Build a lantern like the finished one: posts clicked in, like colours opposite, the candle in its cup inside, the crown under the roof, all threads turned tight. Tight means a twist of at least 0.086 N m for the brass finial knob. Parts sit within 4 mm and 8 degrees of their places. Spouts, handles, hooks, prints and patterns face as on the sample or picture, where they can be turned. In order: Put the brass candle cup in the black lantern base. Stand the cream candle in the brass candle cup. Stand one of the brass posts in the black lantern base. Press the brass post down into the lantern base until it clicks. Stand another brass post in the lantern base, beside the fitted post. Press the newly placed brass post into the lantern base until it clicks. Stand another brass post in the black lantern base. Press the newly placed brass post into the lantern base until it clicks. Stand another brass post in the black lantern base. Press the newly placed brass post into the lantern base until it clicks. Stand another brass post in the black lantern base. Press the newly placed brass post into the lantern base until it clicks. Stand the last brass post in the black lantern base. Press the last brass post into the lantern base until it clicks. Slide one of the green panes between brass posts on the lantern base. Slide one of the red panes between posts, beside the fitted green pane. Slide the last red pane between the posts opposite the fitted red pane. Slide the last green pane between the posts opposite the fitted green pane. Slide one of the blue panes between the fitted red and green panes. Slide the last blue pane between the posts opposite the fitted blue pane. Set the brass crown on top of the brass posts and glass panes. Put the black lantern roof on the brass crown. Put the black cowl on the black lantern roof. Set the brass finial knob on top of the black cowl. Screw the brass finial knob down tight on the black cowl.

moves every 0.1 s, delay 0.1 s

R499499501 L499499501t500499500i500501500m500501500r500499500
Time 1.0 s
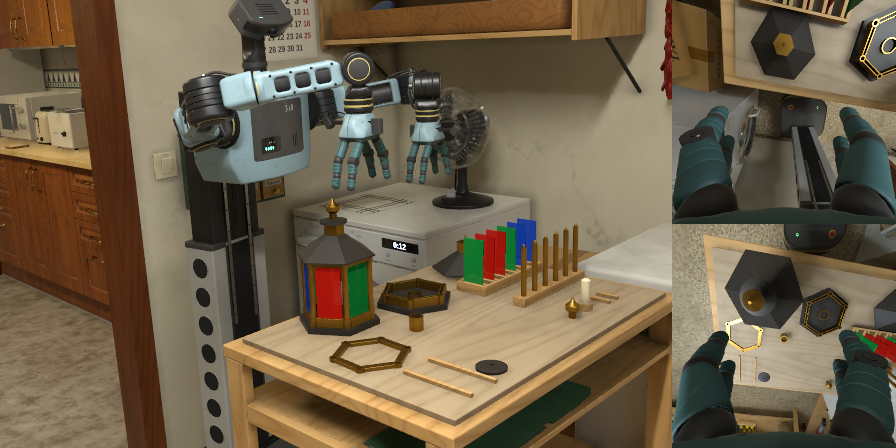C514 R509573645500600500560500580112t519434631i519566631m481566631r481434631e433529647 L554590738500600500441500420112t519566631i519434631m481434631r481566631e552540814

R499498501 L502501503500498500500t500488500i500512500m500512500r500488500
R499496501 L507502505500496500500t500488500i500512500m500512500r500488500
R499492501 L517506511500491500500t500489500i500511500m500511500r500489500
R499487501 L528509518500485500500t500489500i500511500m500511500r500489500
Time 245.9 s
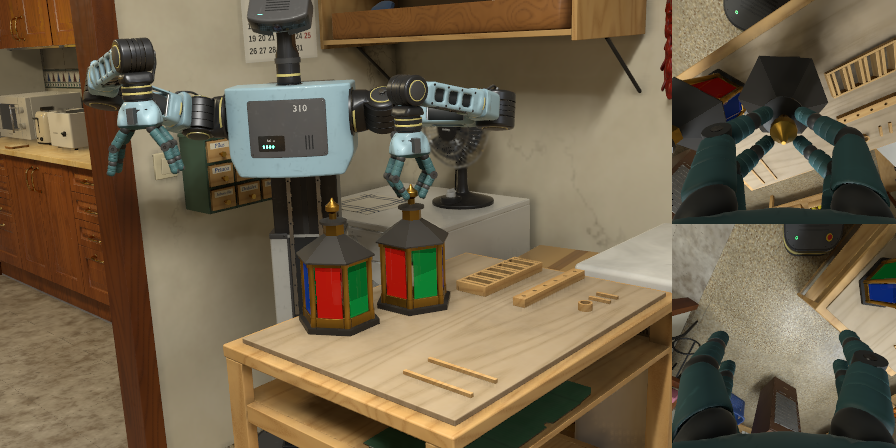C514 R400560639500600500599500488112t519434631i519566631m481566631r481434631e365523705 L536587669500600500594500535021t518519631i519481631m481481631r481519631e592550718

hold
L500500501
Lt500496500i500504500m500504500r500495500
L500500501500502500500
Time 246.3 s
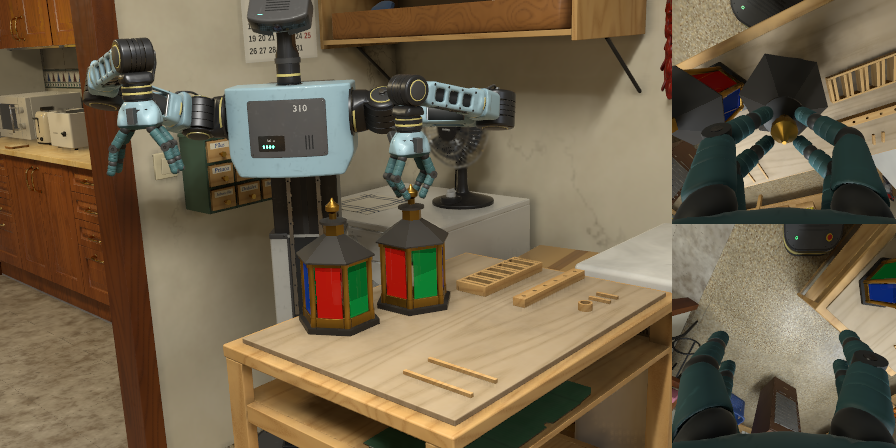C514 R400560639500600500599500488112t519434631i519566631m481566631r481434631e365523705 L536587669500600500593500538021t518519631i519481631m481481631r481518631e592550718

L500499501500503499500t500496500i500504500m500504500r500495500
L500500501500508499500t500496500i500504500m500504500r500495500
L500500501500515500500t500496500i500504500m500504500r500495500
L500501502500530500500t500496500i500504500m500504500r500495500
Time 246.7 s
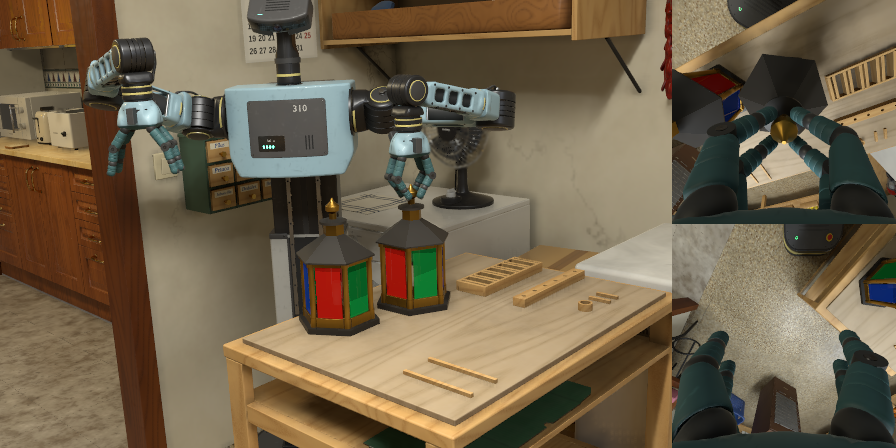C514 R400560639500600500599500488112t519434631i519566631m481566631r481434631e365523705 L536587669500600500594500533011t518513631i519486631m481486631r481512631e592550718

L499500502500545500500t500501500i500505500m500504500r500500499
L499500501500560500500i500499500m500504500r500501500
L499500501500569500500i500499500m500505500
L500500501500575500500m500505500
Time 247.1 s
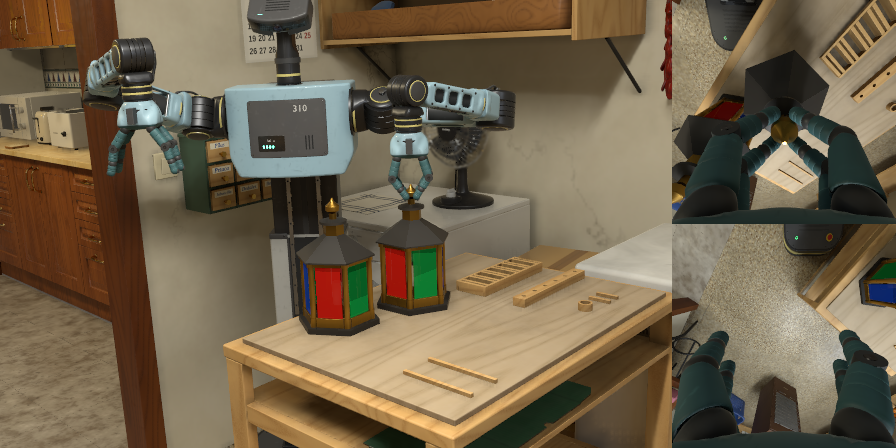C514 R400560639500600500599500488112t519434631i519566631m481566631r481434631e365523705 L536587669500600500598500481009t518513631i519488631m481490631r481512631e592550718

L500500502500577500500m500505500
L500500502500578500500t500498500i500504499m500502499r500496499
L501500501499578500500t500495498i500510496m500507496r500490496
L501500501499578500500t500491496i500515493m500513493r500485493
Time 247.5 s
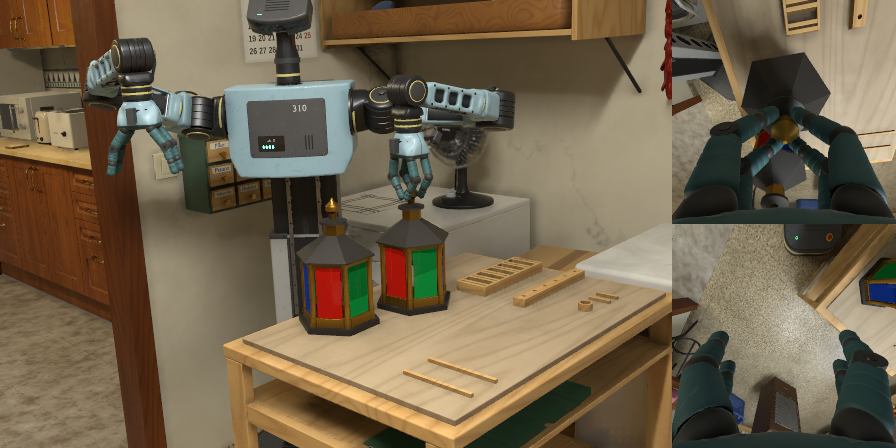C514 R400560639500600500599500488112t519434631i519566631m481566631r481434631e365523705 L535587669500600500537500407008t519513631i519489631m481493631r481510631e592550718

L501500501499578500500t500491496i500515493r500486493
L500500501500578499500
L500500501500578499500m500512494r500489495
L500499501500578500500i500513495
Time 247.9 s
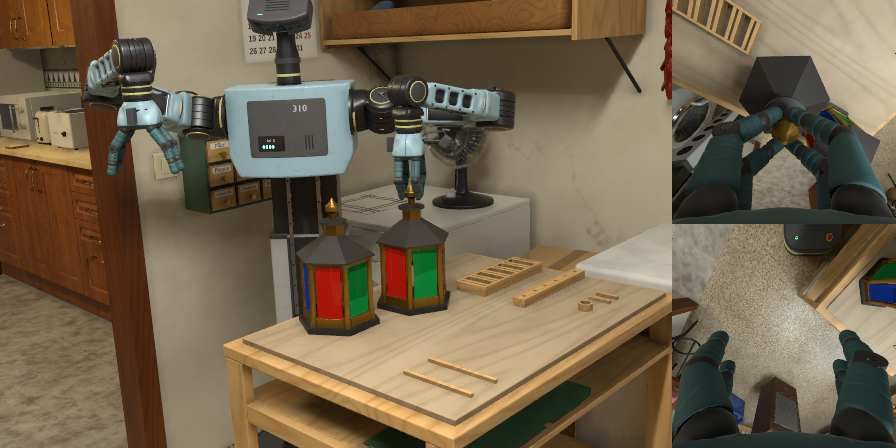C514 R400560639500600500599500488112t519434631i519566631m481566631r481434631e365523705 L536587669500600500461500408004t519511630i519490630m481494630r481508630e592550718

L500499501500578500500
L500499501500578500500
L499500501500578500500
L499500501500578500500
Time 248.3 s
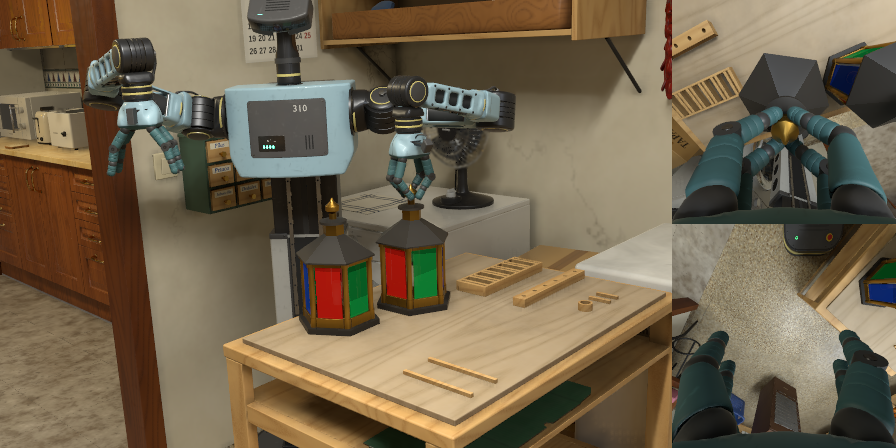C514 R400560639500600500599500488112t519434631i519566631m481566631r481434631e366523705 L536587669500600500401500484003t519511630i519491630m481494630r481508630e592551718

L499500501500578500500
L499499501500578500500
L499499502500578500500
L499500502500578500500
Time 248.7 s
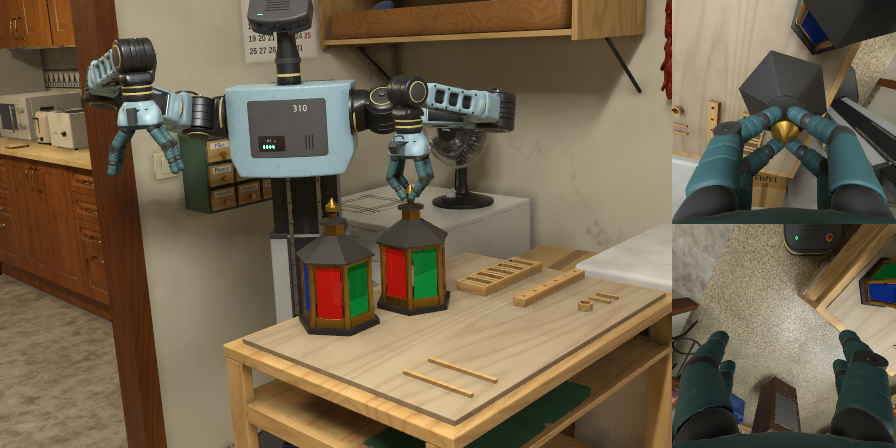C514 R400560639500600500599500488112t519434631i519566631m481566631r481434631e366523705 L536587669500600500419500559003t519511630i519491630m481494630r481508630e592551717

L500500502500577500500
L500500502500577500500e500498499
L500500502500578500500
L500500501500578500500
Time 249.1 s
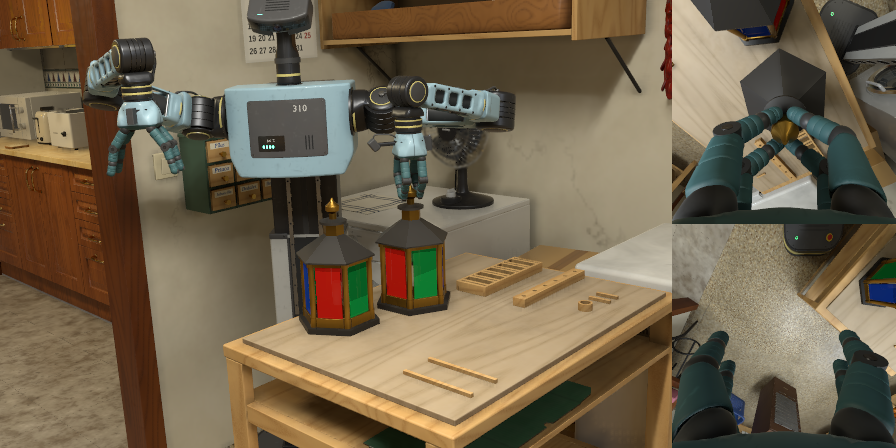C514 R400560639500600500599500488112t519434631i519566631m481566631r481434631e365523705 L536587669500600500495500600003t519511630i519491630m481495630r481508630e592551718

L500500501500574500500
L500500502500553500500
L500500502500529499500
hold
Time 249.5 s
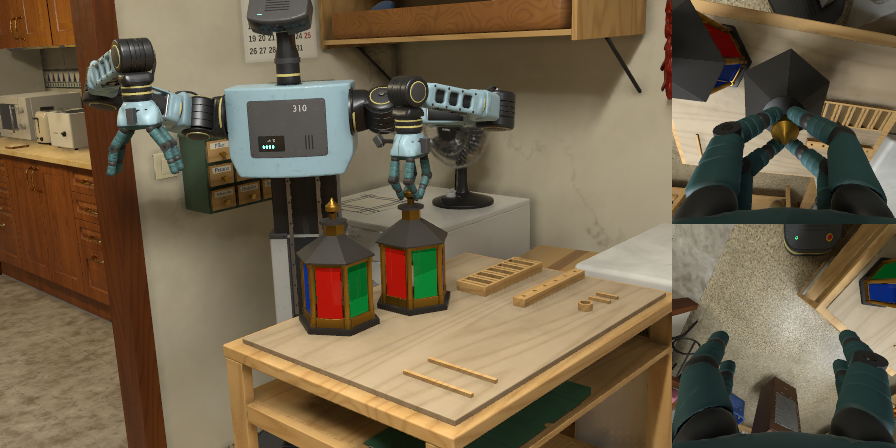C514 R400560639500600500599500488112t519434631i519566631m481566631r481434631e365523705 L536587669499600500565501576003t519511630i519491630m481495630r481508630e592550718

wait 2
L500499501500500500500
hold
Lt499495498i500510495m500510495r500491496
Lt499496499i500508496m500508496r500492497
L500498502500499500500t499501500i500502498m500500499r500499499
L500498502500495500500t500506501i500494501m500490501r500507501
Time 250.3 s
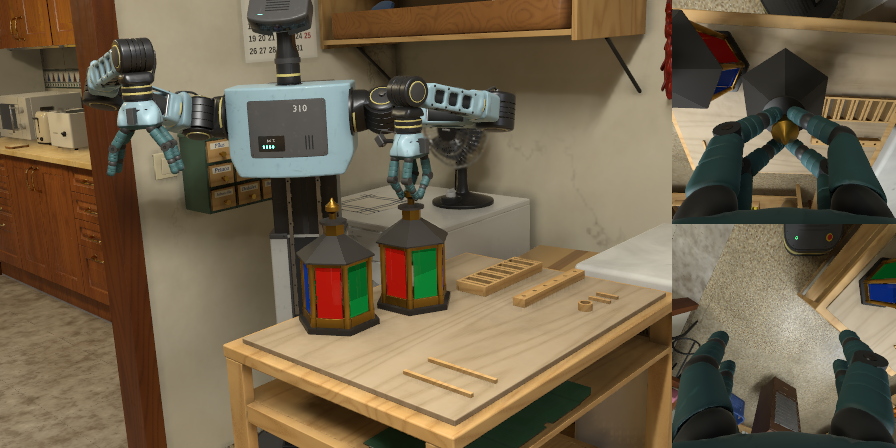C514 R400560639500600500599500488112t519434631i519566631m481566631r481434631e365523705 L536587669500600500569500573004t519511630i519491630m481494630r481508630e592551718

L500498502500490500500t500507501i500491501m500488501r500510501
L500499501500478500500t500507501i500491501m500487501r500511501
L500499501500463500500m500493501
L500500501500447500500t500501500i500498500m500497500r500503500
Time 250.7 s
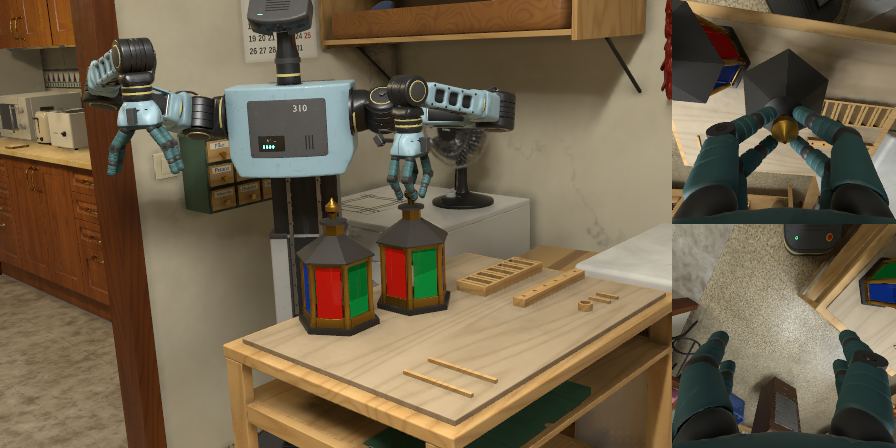C514 R400560639500600500599500488112t519434631i519566631m481566631r481434631e365523705 L536587669500600500561500580018t519518631i519483631m481484631r481516631e592551718

L500500501500434500500r500499500
L500500501499427500500r500499500
L500499501499423500500m500501500
L499499502499423500500
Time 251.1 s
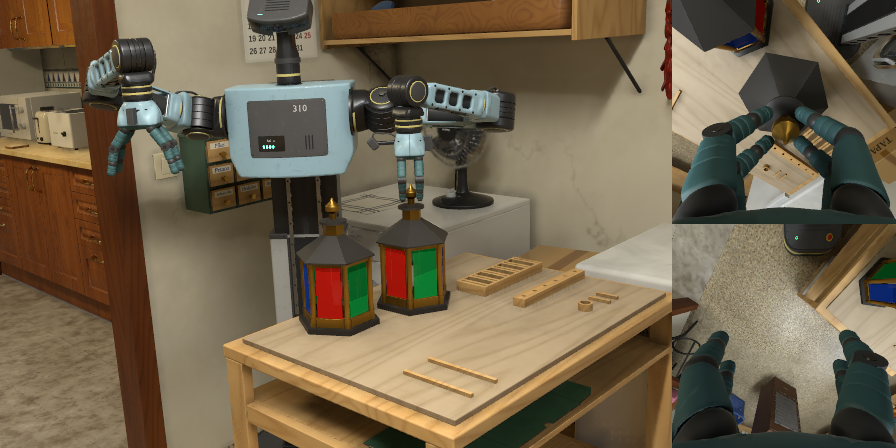C514 R400560639500600500599500488112t519434631i519566631m481566631r481434631e365523705 L536587669500600500497500600022t519519631i519481631m481481631r481519631e592551718

L499499502500422500500
L499499502500422500500
L500499501500422500500
L500500501499422500500
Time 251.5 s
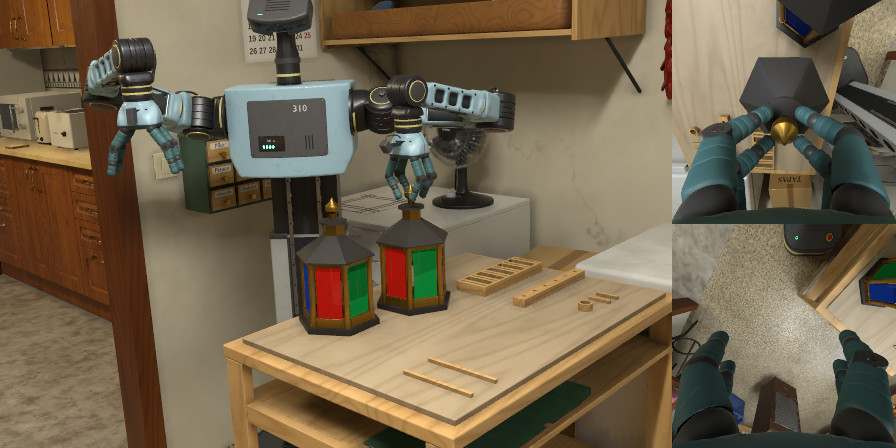C514 R400560639500600500599500488112t519434631i519566631m481566631r481434631e365523705 L536587669500600500414500551022t519519631i519481631m481482631r481519631e592551717

L500500501499422500500
L500500502499422500500
L500499502500422500500
L500499501500423500500
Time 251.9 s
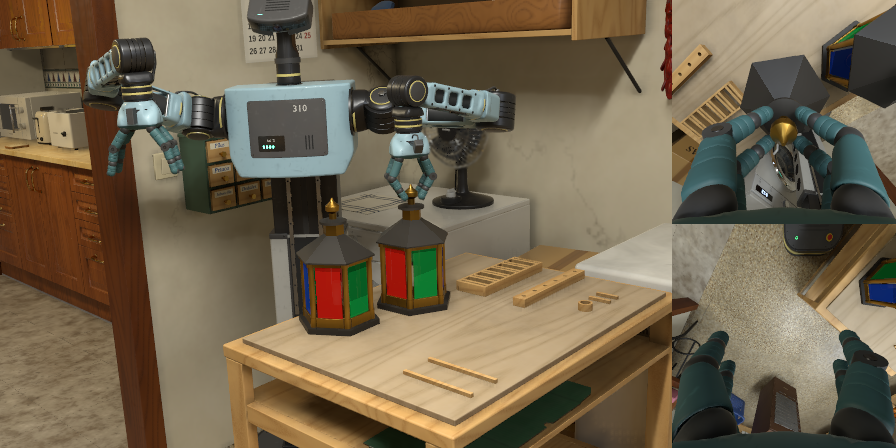C514 R400560639500600500599500488112t519434631i519566631m481566631r481434631e365523705 L536587669500600500403500475022t519519631i519481631m481482631r481519631e592551718

L499499501500423500500
L499500501500422500500
L499500501500422500500
L500500502500422500500
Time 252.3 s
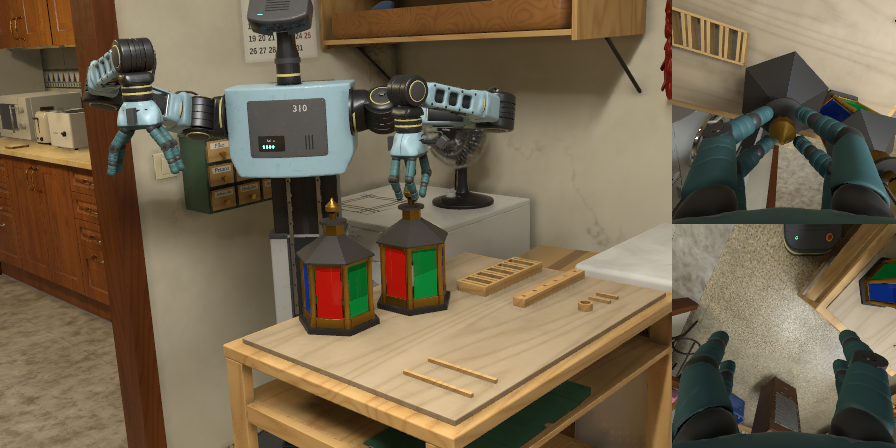C514 R400560639500600500599500488112t519434631i519566631m481566631r481434631e365523705 L536587669500600500470500405022t519519631i519481631m481482631r481519631e592551717

L500499502500422500500
L500499502499422500500e501497500
L500499501499422500500
L500499501500422500500
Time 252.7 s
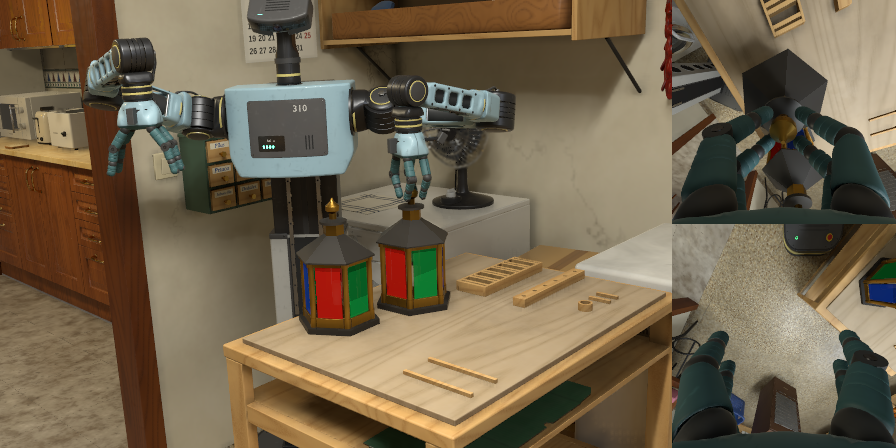C514 R400560639500600500599500488112t519434631i519566631m481566631r481434631e365523705 L536587669500600500556500417022t519519631i519481631m481482631r481519631e592550718

L500500501500422501500
L499500501500422501500
L500500501500422500500
L500499501500436500500
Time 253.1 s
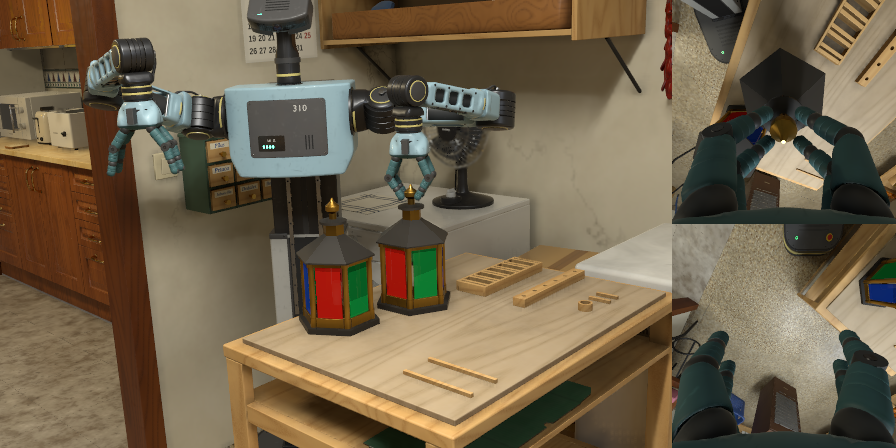C514 R400560639500600500599500488112t519434631i519566631m481566631r481434631e365523705 L536587669500600500598500481022t519519631i519481631m481482631r481519631e592550718

L500499501500460500500
L499499501500482500500
hold
hold
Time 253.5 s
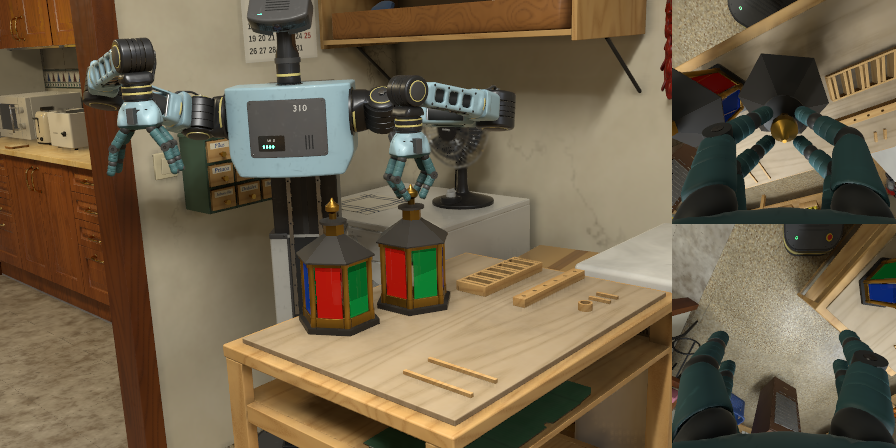C514 R400560639500600500599500488112t519434631i519566631m481566631r481434631e365523705 L536587669500600500593500537022t519519631i519481631m481482631r481519631e592550718

L500500502
hold
hold
L500500501500501500500t500495500i500505500m500505500r500495500
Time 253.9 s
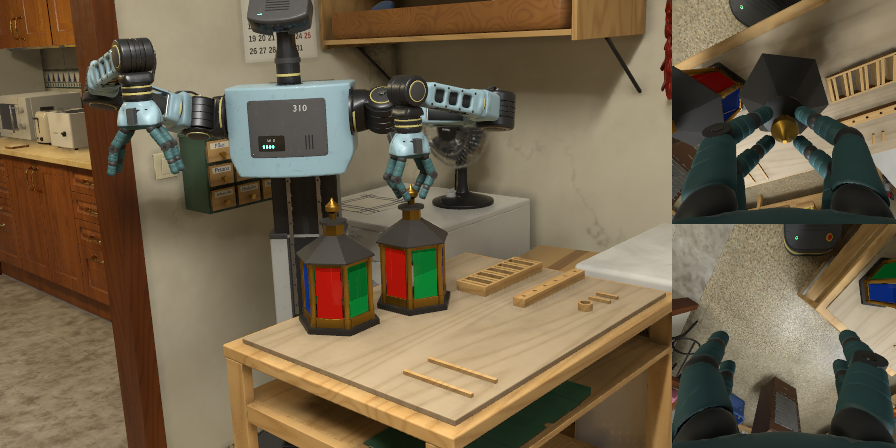C514 R400560639500600500599500488112t519434631i519566631m481566631r481434631e365523705 L536587669500600500593500537022t519519631i519481631m481482631r481519631e592550718

L500499501500503500500
L500500501500507500500t500495500i500505500m500505500r500495500
L500500501500515500500t500495500i500505500m500505500r500495500
L499501501500530500500t500495500i500505500m500505500r500495500
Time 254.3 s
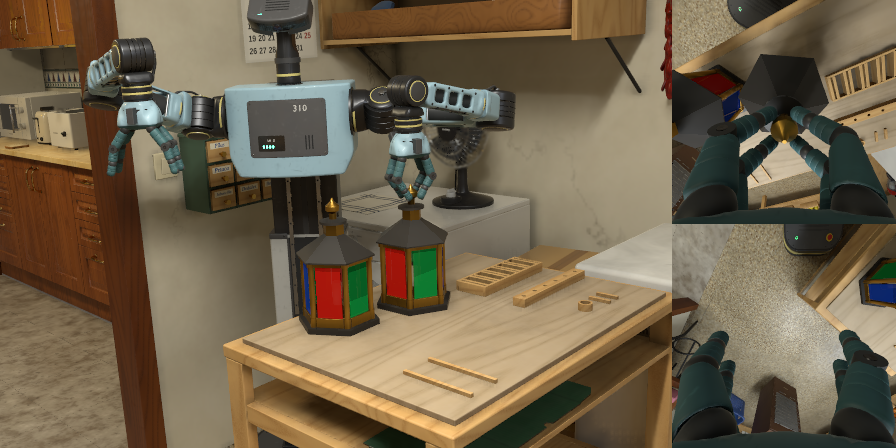C514 R400560639500600500599500488112t519434631i519566631m481566631r481434631e365523705 L536587669500600500595500530011t519513631i519486631m481487631r481513631e592550718

L499500501500545500500t500501500i500503500m500505500r500495500
L499500501500560500500i500500499m500505500r500495500
L500500501500569500500m500505500r500495500
L500500501500575500500m500505500r500494500
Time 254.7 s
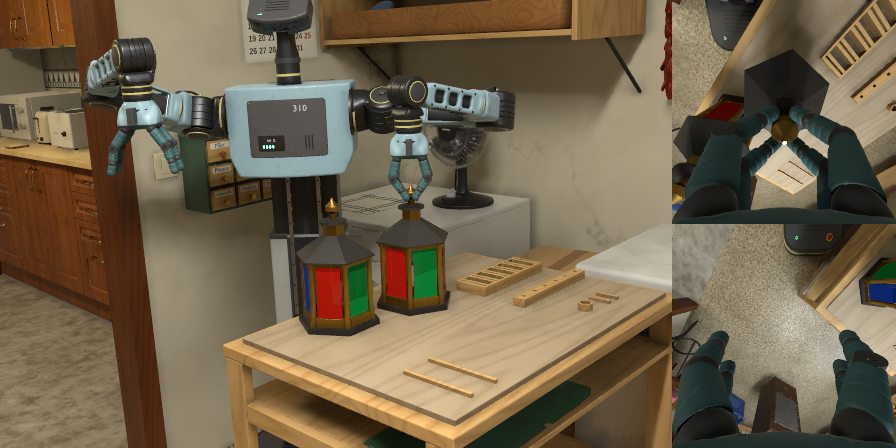C514 R400560639500600500599500488112t519434631i519566631m481566631r481434631e365523705 L536587669500600500598500481010t519513631i519487631m481491632r481510632e592550718

L500500501500577500500t500497499i500506498m500503498r500496498
L500500502500578500500t500493498i500512496m500507496r500493496
L501500502500578500500t500490496i500517493m500512493r500488493
L500500501499578500500i500516493m500513493r500488493
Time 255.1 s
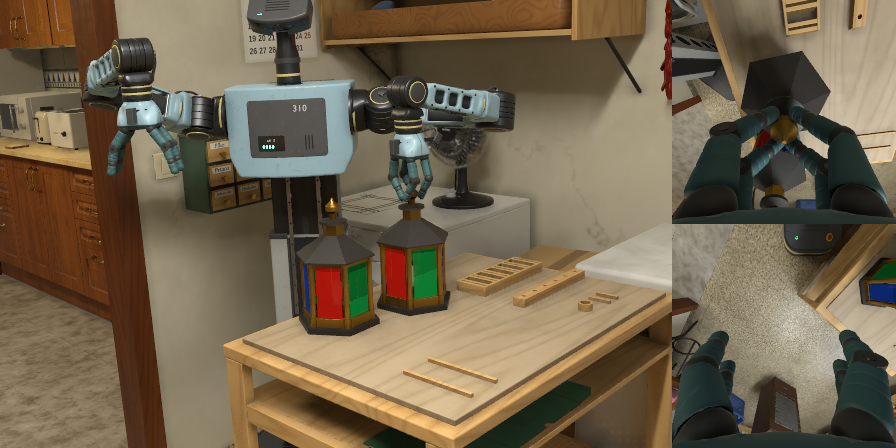C514 R400560639500600500599500488112t519434631i519566631m481566631r481434631e365523705 L536588669500600500537500407006t519511630i519489631m481494630r481507631e592551718

L500499501499578500500t499491497i500515494r500487494
L500499501499578500500t499492497m500512494
L500499501500578500500i500514494m500513494r500487494
L500499502500578500500
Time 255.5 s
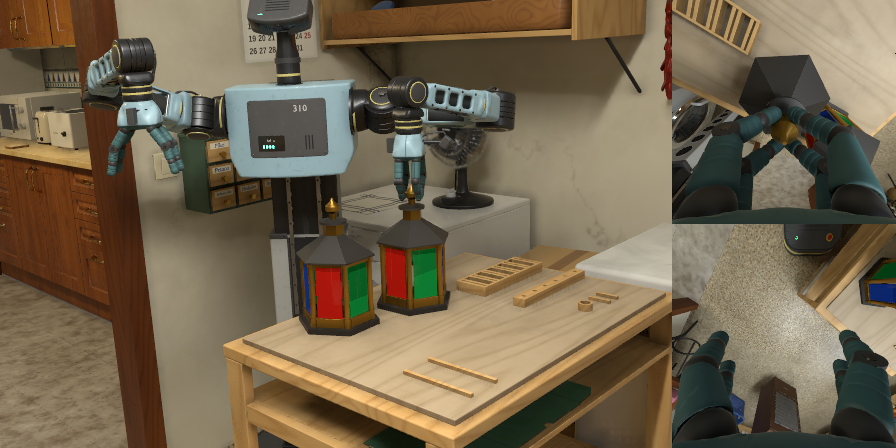C514 R400560639500600500599500488112t519434631i519566631m481566631r481434631e365523705 L536588669500600500451500413005t519511630i519490631m481495630r481507631e592551718

L499499501500576500500e501499498
L499499501500565500500
L499499501500554500500
L500499502500545500500
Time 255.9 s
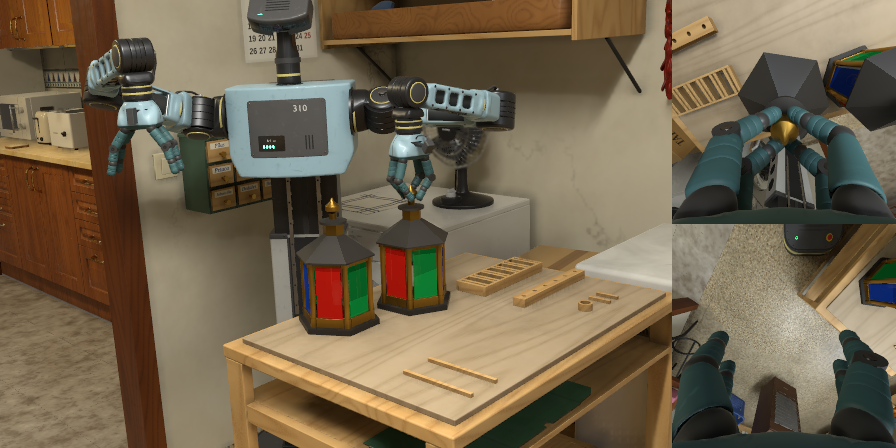C514 R400560639500600500599500488112t519434631i519566631m481566631r481434631e365523705 L536588669500600500404500473005t519511630i519490630m481495630r481507631e592550718

L500499502500541500500
L500499502499539500500
L499499501499539500500
L499499501500539500500t500496499i500509497m500509496r500491496
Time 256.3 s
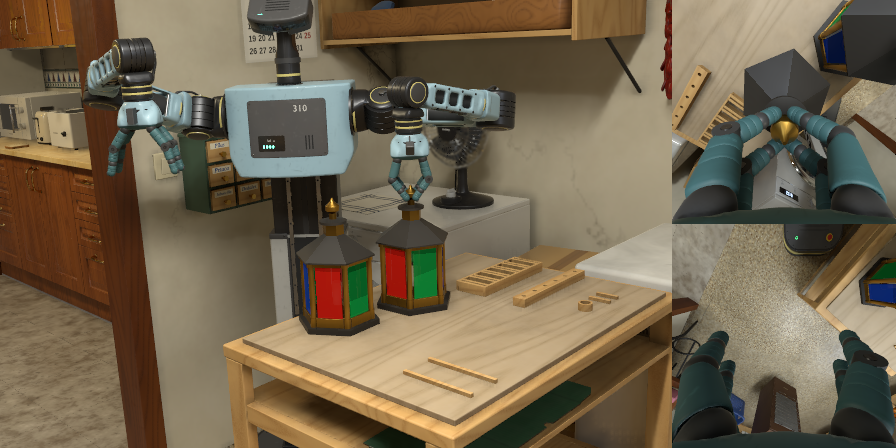C514 R400560639500600500599500488112t519434631i519566631m481566631r481434631e365523705 L536588669500600500401500514005t519511630i519490630m481495630r481507631e592550718

L499499501500539500500
L500499501500539500500
L500499501500539500500i500510496m500509495
L499499501500539500500
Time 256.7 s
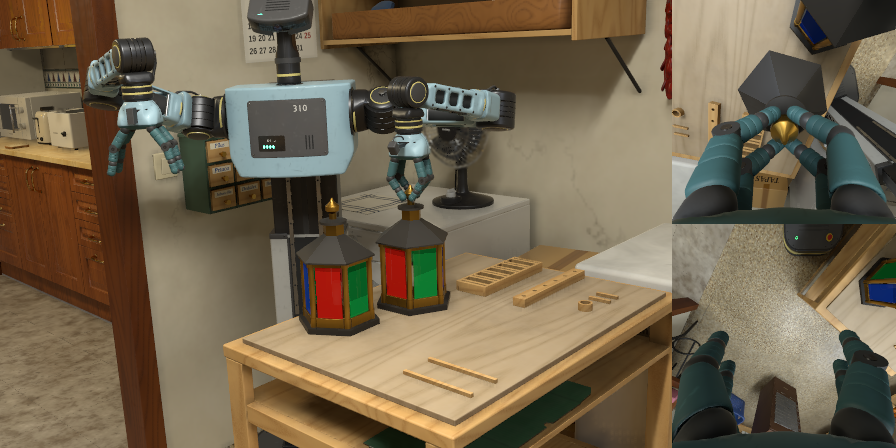C514 R400560639500600500599500488112t519434631i519566631m481566631r481434631e365523705 L536588669500600500420500560005t520510630i519489631m481495630r481507631e592550718

L499499502500540500500
L499499502500540500500t499495498i500511495r500490495
L499499501500540500500t499494497i500514494m500510495r500487494
L499499501500539500500t499494497i500515493m500512494r500485493
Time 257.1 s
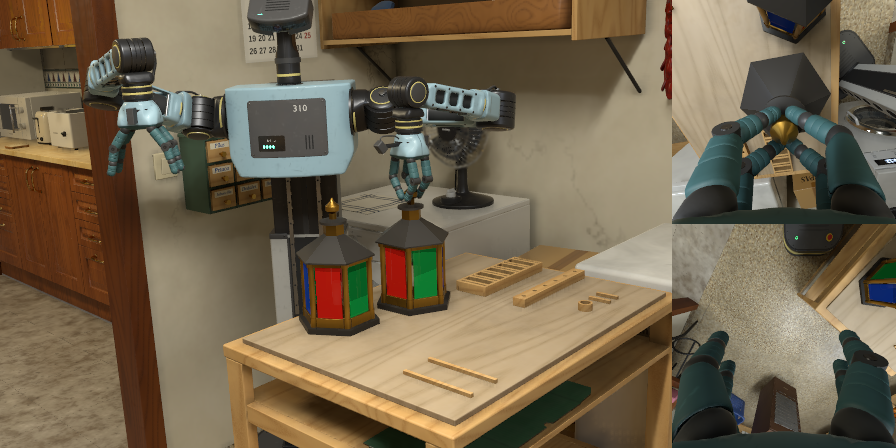C514 R400560639500600500599500488112t519434631i519566631m481566631r481434631e365523705 L536588669500600500450500586003t520509630i519489631m481496629r481508631e592550718

L499499501500538500500t499494497i500515493
L500499501500531500500
L499499501500491500500
hold
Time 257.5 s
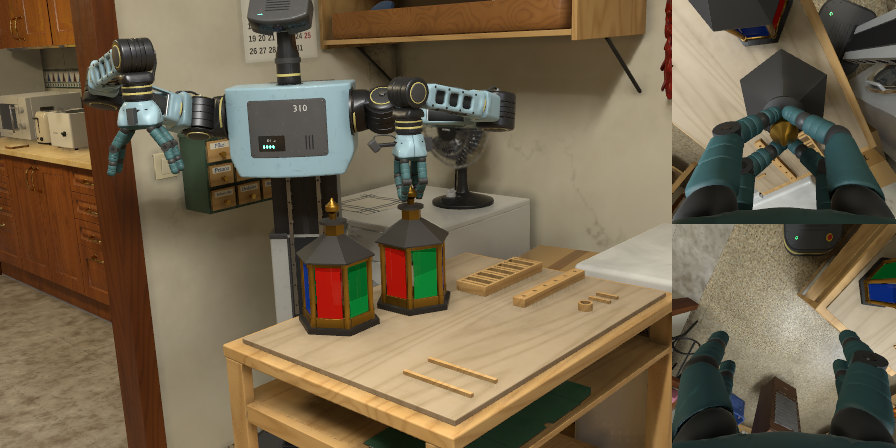C514 R400560639500600500599500488112t519434631i519566631m481566631r481434631e365523705 L536588669500600500487500599000t520505628i519490631m481498629r481509631e592550718

hold
hold
hold
Lt499497499i500511495m500509496r500486493
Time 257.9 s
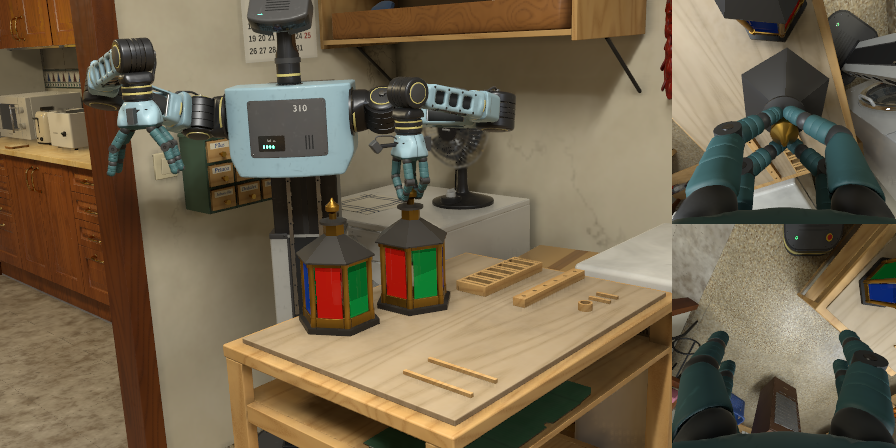C514 R400560639500600500599500488112t519434631i519566631m481566631r481434631e365523705 L536588669500600500468500595000t520507629i519491630m481497629r481508631e592551718

Lt499509502i500498499m500494501r500501498
Lt499525503i500478502m500473503r500521501
Lt499532502i500469501m500463502r500531500
Lt499525500i500470499m500463500
Lt499512499i500484499m500480499
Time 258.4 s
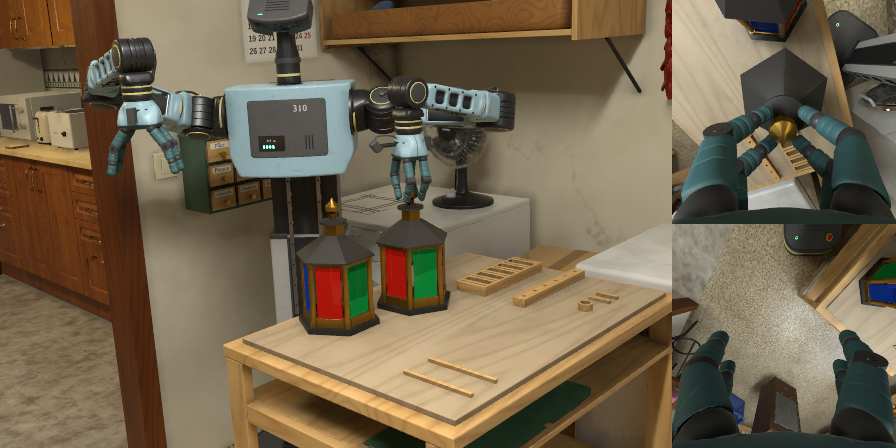C514 R400560639500600500599500488112t519434631i519566631m481566631r481434631e365523705 L536588669500600500468500595036t519528632i519475632m481478632r481523632e592551718

Li500494499m500493499
hold
L500499502
hold
L500496502
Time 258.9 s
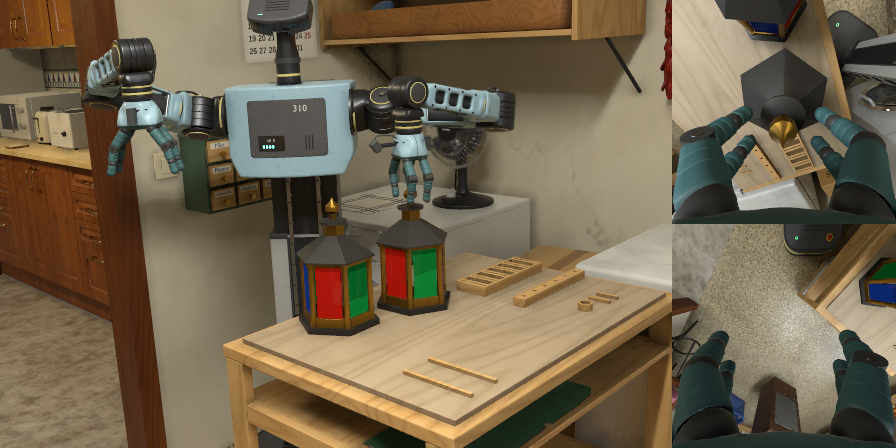C514 R400560639500600500599500488112t519434631i519566631m481566631r481434631e365523705 L536587669500600500468500595064t518540631i519460631m481460631r481540631e592551718

L500489502
L503479503500502500500
L511465506500507500500
L523459512500514500500
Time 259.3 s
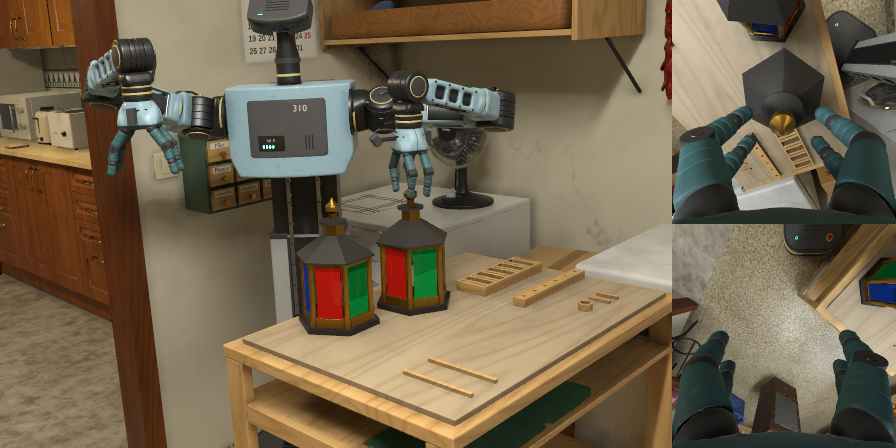C514 R400560639500600500599500488112t519434631i519566631m481566631r481434631e365523705 L537582670499600500470500595064t518540631i519460631m481460631r481540631e592550718

L541464521500523500500
L553476528500530499500e508450575
L557489531500532499500e501454583
L548500527500529500500e494470568
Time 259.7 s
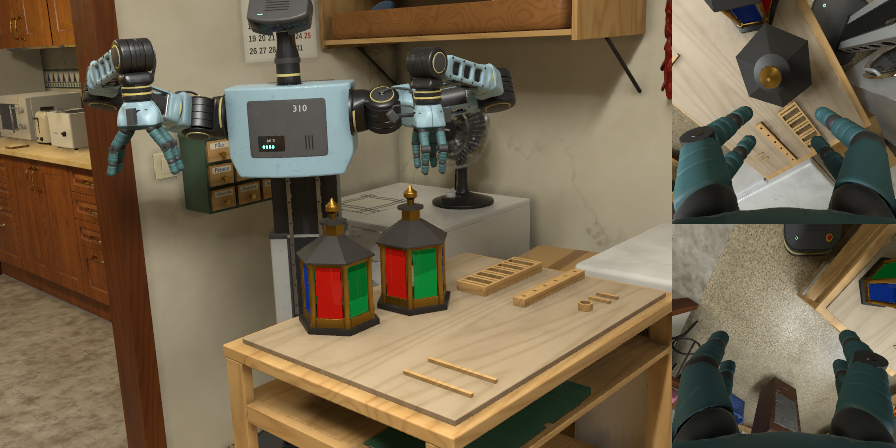C514 R400560639500600500599500488112t519434631i519566631m481566631r481434631e365523705 L552572677500600500500500600064t518540631i519460631m481460631r481540631e594535739

L532509518500519500500
L516513508500511500500
L506510503
hold
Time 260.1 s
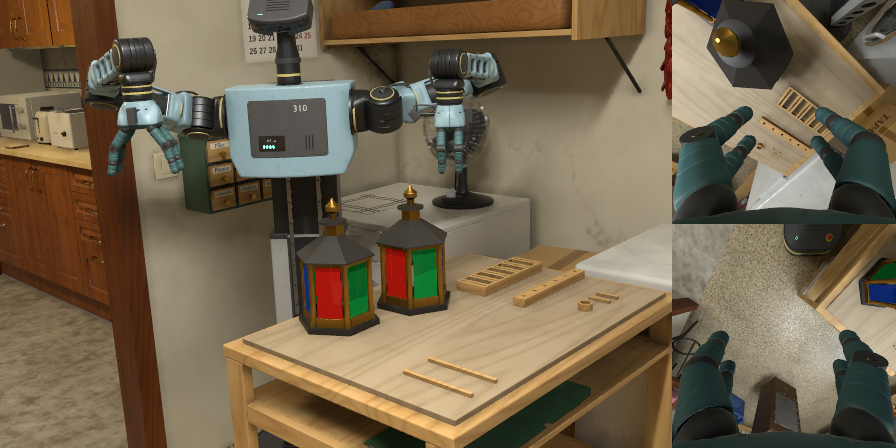C514 R400560639500600500599500488112t519434631i519566631m481566631r481434631e366523705 L560576682499600500517501599064t518540631i519460631m481460631r481540631e592531751

L500501502500500499500
hold
hold
hold
